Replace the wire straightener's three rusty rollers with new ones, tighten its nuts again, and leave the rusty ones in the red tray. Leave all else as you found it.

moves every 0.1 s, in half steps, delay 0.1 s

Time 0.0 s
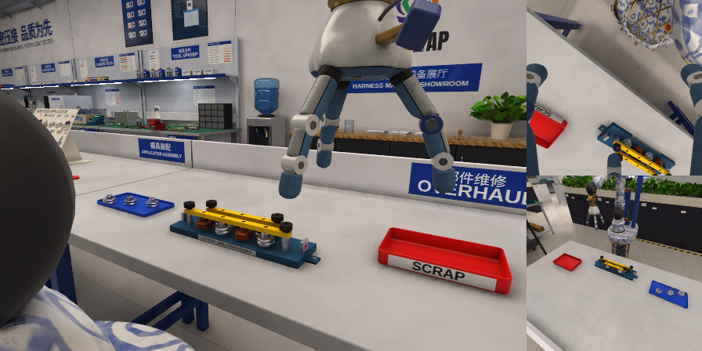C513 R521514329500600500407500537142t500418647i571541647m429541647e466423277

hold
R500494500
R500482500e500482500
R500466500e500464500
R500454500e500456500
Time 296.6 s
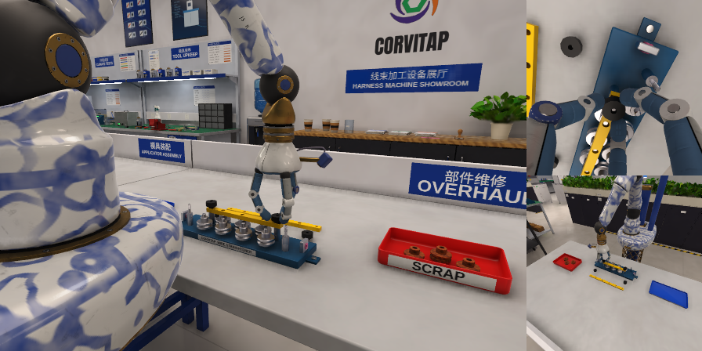C513 R506552404499600501433500426025t500480646i520504647m485514646e462424384

R500470500498496501500t500499500
R499468503500466500500i501503500m498499500
R499476506500430500500t500499500i500504500m497498500
R500482512500406500500i500505501m497498500
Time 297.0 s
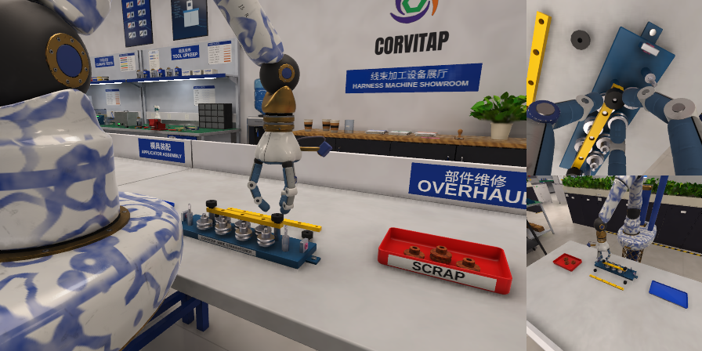C513 R506546404499600501447500415028t500478646i521507646m483514646e460422381

R500488519500394500500m498498500
R498492527500388500500
R497494533502386499500i500501500
R498496537502388499500
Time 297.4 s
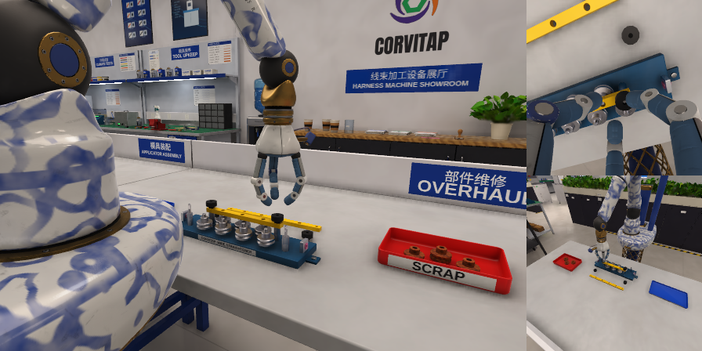C513 R506544409499600500525500403031t500477646i521511647m480512646e463420377

R498496542500388500500
R497496547500386500500
R496498550500388500500
R497500552500386500500
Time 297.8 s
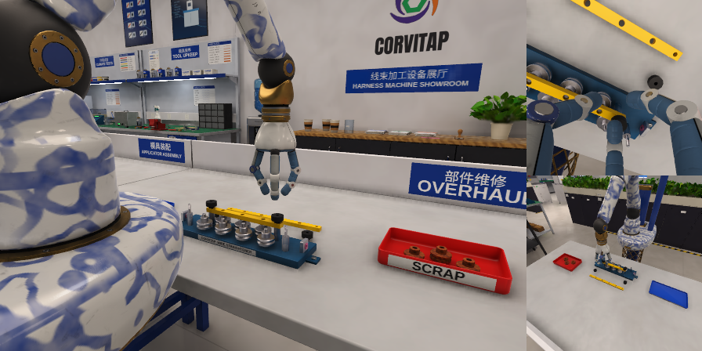C513 R505543418499600500589500454031t500477646i521511646m480512646e467421377

R497502552501386502500
R496504550503388501500
R497506547502388499500
R496510543500386500500
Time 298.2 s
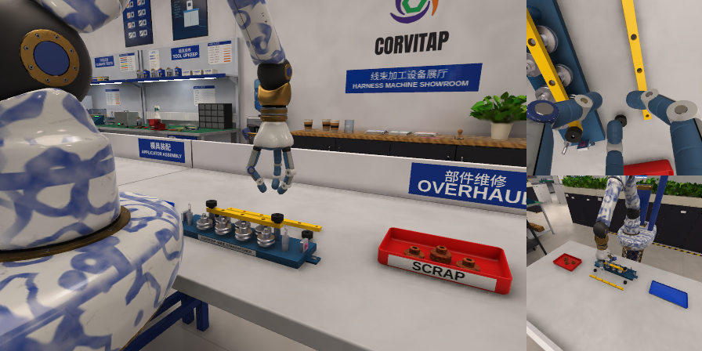C513 R504544429499600500593500537031t500477646i521511646m480512646e473425378

R498518542500394500500
R497536544502432499500
R496554545503470501500
R497558533
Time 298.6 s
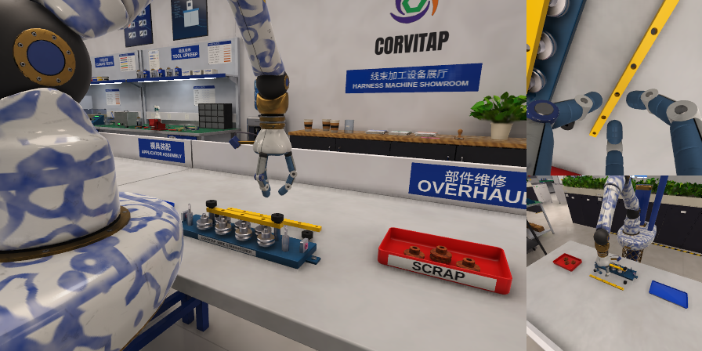C513 R504550439500600500553500585031t500477646i521511646m480512646e479431382

R500550514500500500500
R499530503
hold
hold
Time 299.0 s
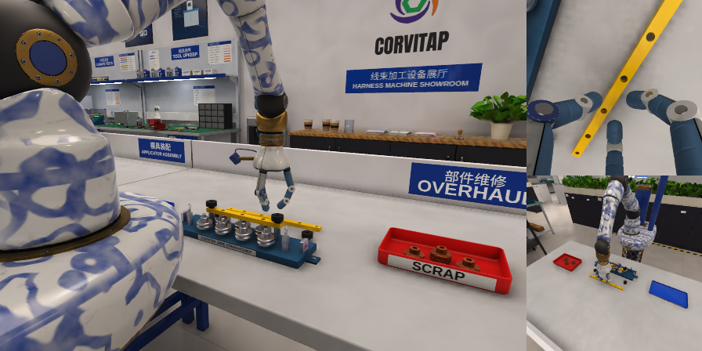C513 R503559442499600500552500585031t500477646i521511646m480512646e481439388

hold
R500512500500498500500t500497500i502502500m498501500
R500526500500496500500
R502528499
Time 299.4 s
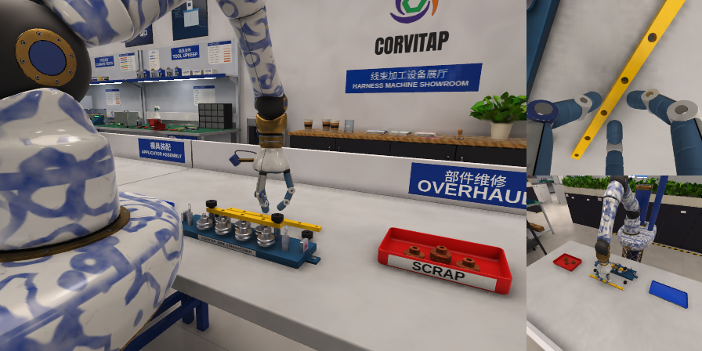C513 R503561442499600500551500586033t500476646i521512646m479512646e482439389

R502522499
R500512500
hold
hold
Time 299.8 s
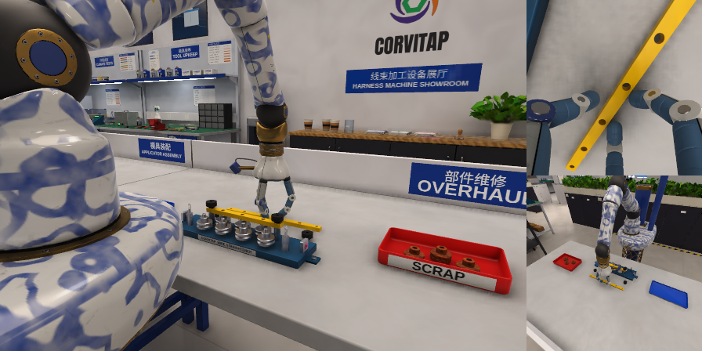C513 R504565442499600500551500586036t500474646i523513647m478513647e483442390

hold
Rt500506502i496497501m504497501
hold
Rt500506502i496498501m504497501
Rt500508500i494497500m506496500
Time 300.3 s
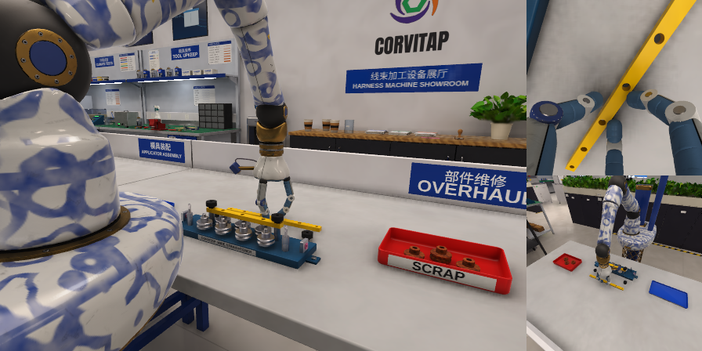C513 R504565442499600500551500586028t500479648i520511648m481511648e483442390

Rt500509499i494497499m506496499
Rt500510498m506496499
Rt500511497i497498499m507495498
Rt500512496i497498499m507495497
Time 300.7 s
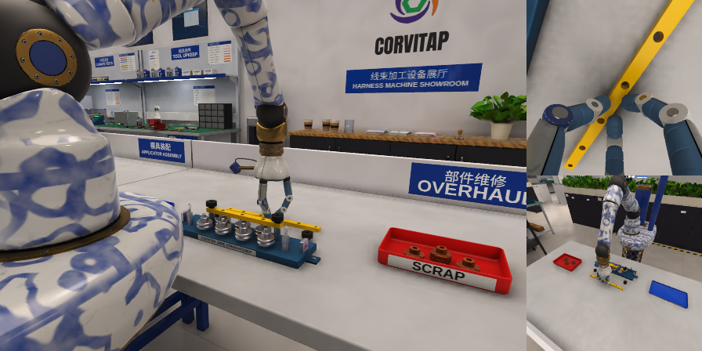C513 R504564442499600500551500586014t500488647i515509647m486509648e483442390

Rt500512495i497497499m506494496
Rt500513494i497496498m503494496
Rt500514493i496493497m500492497
Rt500515492i496490497m499491498
R500500500t500515491i495488496m499491497
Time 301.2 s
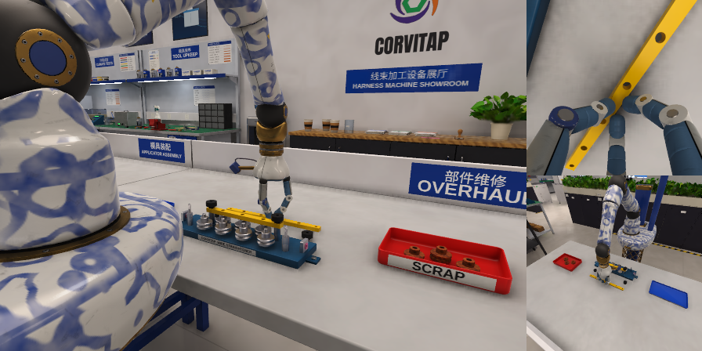C513 R503564442499600500551500586011t500493647i514511647m488511647e483442390

R500490500
R500474500
R500452500e498472478
R499434498
